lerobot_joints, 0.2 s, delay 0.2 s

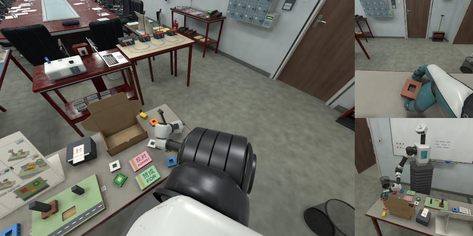R joints -12 30 85 -19 -84 155, 287 -579 19, 40 -41 -82, -71 -70 0, 63, tips 15 8 124, 23 86 125, 7 86 125, -10 40 66, -21 39 60. Torso joints 426. Base. Head -65 48. Camera 26 -74 729, 28 -60 -75, -90 -43 0
{"j1.pos": -12.0, "j2.pos": 30.1, "j3.pos": 85.4, "j4.pos": -18.9, "j5.pos": -83.6, "j6.pos": 155.5, "grip.pos": 66, "thumb_x.pos": 15.1, "thumb_y.pos": 7.8, "thumb_z.pos": 124.1, "index_x.pos": 23.4, "index_y.pos": 85.6, "index_z.pos": 125.4, "middle_x.pos": 6.7, "middle_y.pos": 85.9, "middle_z.pos": 125.1, "ring_x.pos": -9.8, "ring_y.pos": 40.0, "ring_z.pos": 66.3, "little_x.pos": -21.0, "little_y.pos": 38.7, "little_z.pos": 60.0, "t1.pos": 426.2, "forward.pos": 0.0, "left.pos": 0.0, "turn_left.pos": 0.0, "pan.pos": -64.5, "tilt.pos": 48.0}

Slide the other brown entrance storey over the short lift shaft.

{"j1.pos": -11.9, "j2.pos": 29.9, "j3.pos": 84.7, "j4.pos": -19.1, "j5.pos": -83.1, "j6.pos": 155.6, "grip.pos": 50, "thumb_x.pos": 15.1, "thumb_y.pos": 17.8, "thumb_z.pos": 124.1, "index_x.pos": 23.4, "index_y.pos": 76.7, "index_z.pos": 125.4, "middle_x.pos": 6.2, "middle_y.pos": 76.4, "middle_z.pos": 125.7, "ring_x.pos": -9.9, "ring_y.pos": 40.0, "ring_z.pos": 65.6, "little_x.pos": -20.8, "little_y.pos": 38.6, "little_z.pos": 60.0, "t1.pos": 426.3, "forward.pos": 0.0, "left.pos": 0.0, "turn_left.pos": 0.0, "pan.pos": -64.5, "tilt.pos": 48.0}
